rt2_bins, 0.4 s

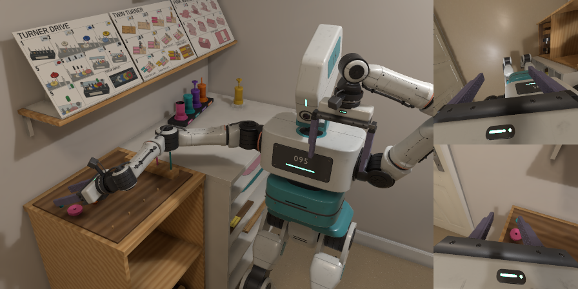R 594 -646 132, 23 -87 -43, -97 -26 0, 68. L 275 134 351, 0 0 -100, 0 -100 0, 128. Base. Camera 1198 300 876, -75 -45 -48, -51 86 0

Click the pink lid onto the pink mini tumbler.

0 99 114 86 120 125 107 120 128 128 128 128 128 128 0 128 128 128
